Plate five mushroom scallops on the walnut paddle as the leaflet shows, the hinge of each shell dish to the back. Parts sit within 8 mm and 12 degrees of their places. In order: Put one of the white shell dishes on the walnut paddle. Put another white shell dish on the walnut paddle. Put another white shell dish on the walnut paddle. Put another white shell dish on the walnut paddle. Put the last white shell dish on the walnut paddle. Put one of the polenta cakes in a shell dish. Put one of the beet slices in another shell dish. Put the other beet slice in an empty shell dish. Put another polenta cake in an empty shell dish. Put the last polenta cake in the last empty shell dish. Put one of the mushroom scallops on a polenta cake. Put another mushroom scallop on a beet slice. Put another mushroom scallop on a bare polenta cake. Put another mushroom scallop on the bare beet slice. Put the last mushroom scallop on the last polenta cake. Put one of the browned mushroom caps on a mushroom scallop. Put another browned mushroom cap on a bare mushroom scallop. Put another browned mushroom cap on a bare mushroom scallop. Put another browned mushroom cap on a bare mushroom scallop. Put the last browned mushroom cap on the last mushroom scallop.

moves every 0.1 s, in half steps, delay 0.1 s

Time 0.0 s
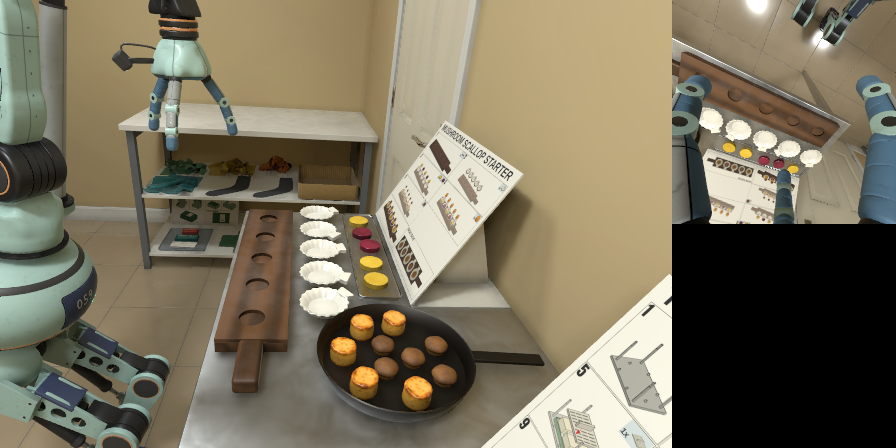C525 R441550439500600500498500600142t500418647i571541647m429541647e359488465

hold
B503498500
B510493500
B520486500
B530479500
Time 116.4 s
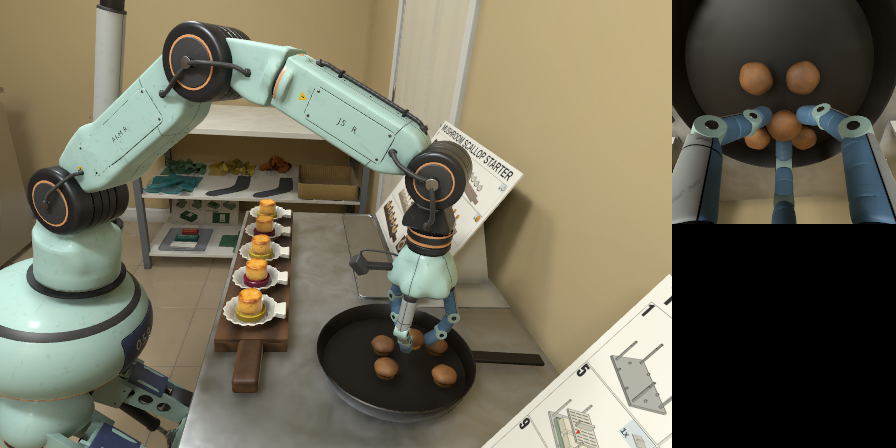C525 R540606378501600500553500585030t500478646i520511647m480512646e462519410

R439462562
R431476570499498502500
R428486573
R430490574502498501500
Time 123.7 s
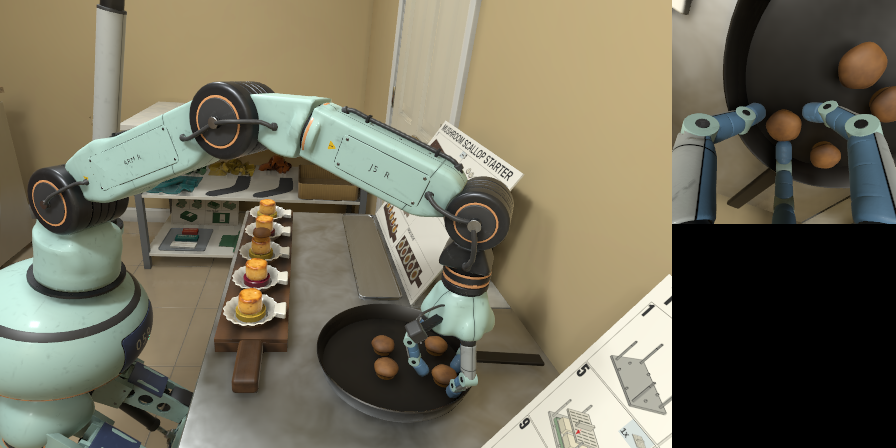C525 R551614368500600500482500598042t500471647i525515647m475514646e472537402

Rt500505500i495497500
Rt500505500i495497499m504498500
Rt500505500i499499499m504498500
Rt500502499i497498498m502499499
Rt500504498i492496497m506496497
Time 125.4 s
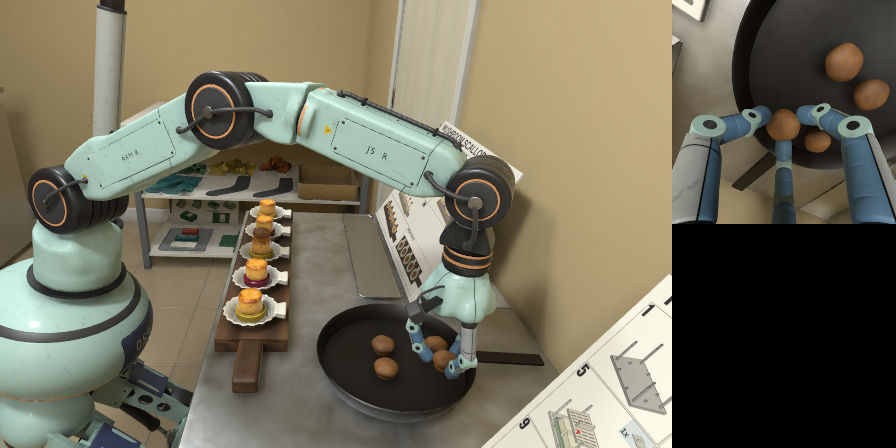C525 R549605368501600500484500599031t500477646i520511647m479512646e469531403

R408464533500520500500i495497498m505498499
R399476536501524502500m505498498
R396484538501528502500t500505498i494496497m506497498
R398488538499530502500i493496497
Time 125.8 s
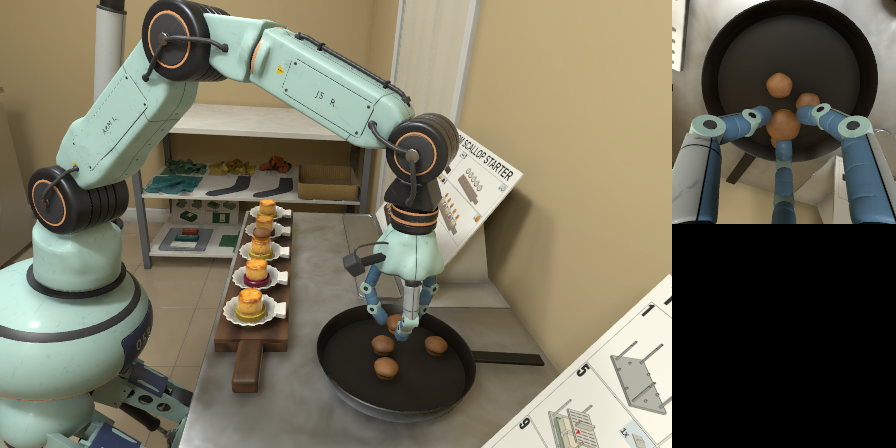C525 R530596375501600500499500600031t500477646i520511647m479512646e454511411

R396486538499530502500
R396486538501530502500
R399488536501528502500
R401488535501526502500
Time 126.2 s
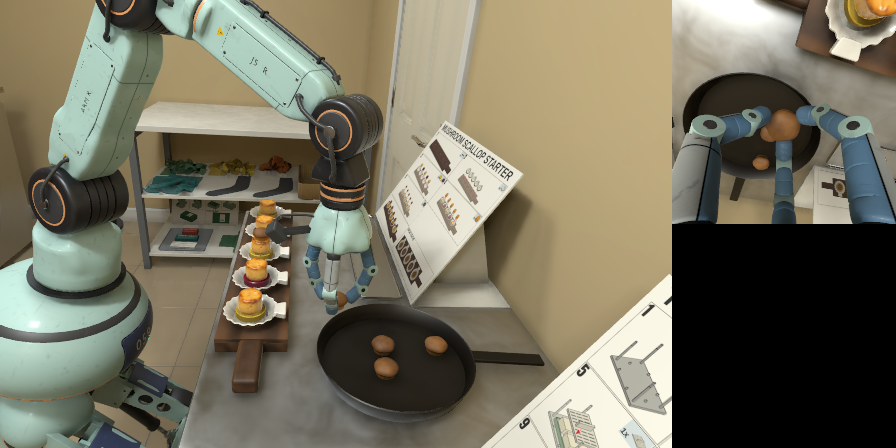C525 R510594383501600499518500598030t500477646i519511646m479512646e435497420

R406488534501522502500
R426492527501516502500
R450494517499510502500
R475496508
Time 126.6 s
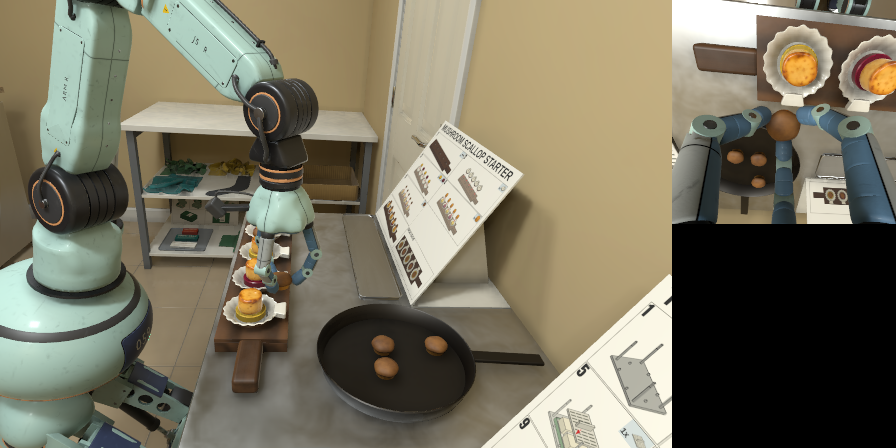C525 R487592391501600500537500593030t500477646i519511646m479512646e419490428

hold
R502500501502500501500
hold
hold
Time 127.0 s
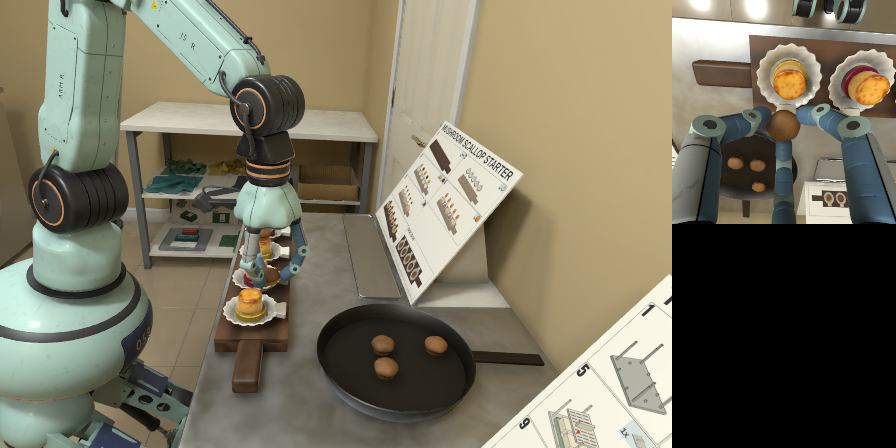C525 R484591392500600500539500592030t500477646i519511646m479512646e416490429

R483504502
R468510502
R464518503
R470526502
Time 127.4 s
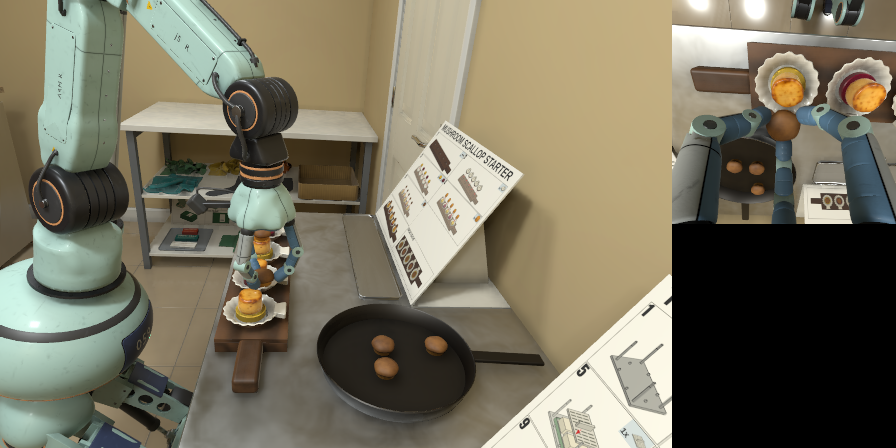C525 R481592392501600500539500592030t500477646i519511646m479512646e414489430

R485524502
R496518501t500503499i495497498m505497498
R500510500t500501500i498499500m502499500
R500504500t500499500i501501500m499501500
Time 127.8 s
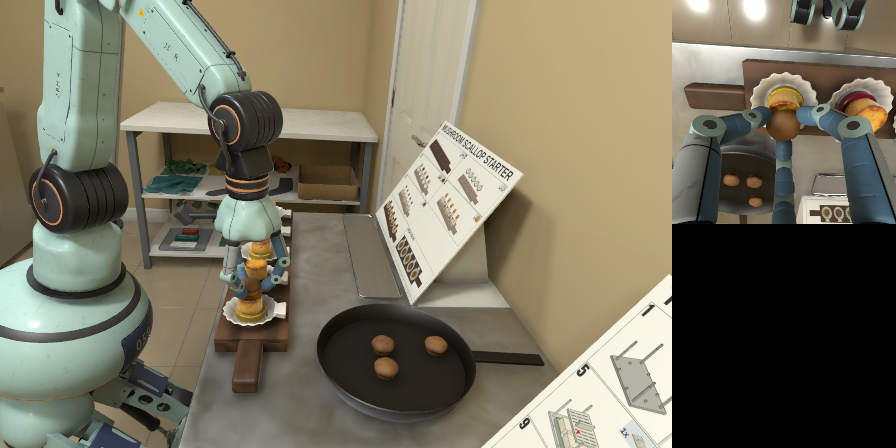C525 R477597393500600500539500592030t500477646i519511646m479512646e413489431

Rt500497500i503502500m497502500
Rt500496500i504502500m496502500
hold
Ri503502500m499501500
